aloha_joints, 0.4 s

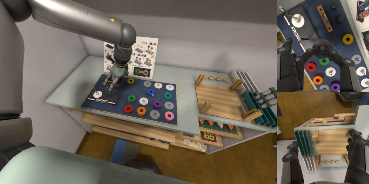R joints -20 129 12 96 -73 35 23, 472 -505 239, 0 0 -100, 0 100 0, 126, tips 0 -75 145, 23 74 147, 0 74 147, -23 74 147. L joints 125 23 -130 105 -72 10 -48, 565 225 154, 18 29 -94, 85 -52 0, 12, tips 0 15 145, 23 -82 144, 0 -15 146, -23 -81 144. Torso joints 673. Base. Head 12 50. Camera 130 12 595, 63 13 -77, 20 -98 0
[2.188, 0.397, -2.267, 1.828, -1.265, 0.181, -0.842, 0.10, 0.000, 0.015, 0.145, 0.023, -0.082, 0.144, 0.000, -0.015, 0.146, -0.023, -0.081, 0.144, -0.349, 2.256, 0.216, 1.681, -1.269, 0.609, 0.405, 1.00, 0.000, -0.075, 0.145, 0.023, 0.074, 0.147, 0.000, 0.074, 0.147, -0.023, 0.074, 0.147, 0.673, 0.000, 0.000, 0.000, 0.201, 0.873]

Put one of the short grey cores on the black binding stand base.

[2.277, 0.625, -2.299, 2.077, -1.255, 0.067, -1.025, 0.00, 0.000, 0.005, 0.141, 0.023, -0.081, 0.144, 0.000, 0.000, 0.140, -0.023, -0.079, 0.145, -0.355, 2.255, 0.216, 1.678, -1.265, 0.607, 0.404, 1.00, 0.000, -0.075, 0.145, 0.023, 0.074, 0.147, 0.000, 0.074, 0.147, -0.023, 0.074, 0.147, 0.675, 0.000, 0.000, 0.000, 0.199, 0.873]
